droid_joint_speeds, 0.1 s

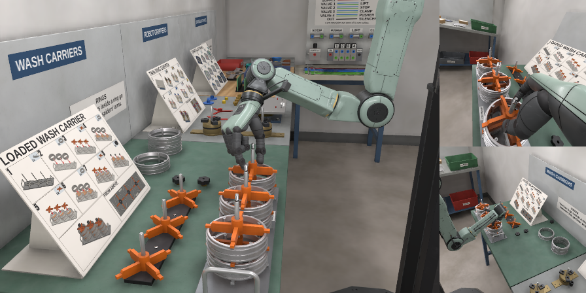R joints -5 0 114 38 -94 -27, 453 189 131, -25 24 -94, 67 74 1, 23, tips 19 27 148, 20 85 150, 8 52 83, -13 51 74. Torso joints 777. Base. Camera 369 1184 543, 16 -92 -35, -99 -16 -2

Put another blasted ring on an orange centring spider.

[0.00, 0.02, 0.12, 0.01, -0.12, 0.09, 0.81, 0.000, 0.000, 0.000, 0.000, 0.000, 0.000, 0.000, 0.000, 0.000, 0.000, 0.000, 0.000, 0.000, 0.000, 0.000, 0.00]
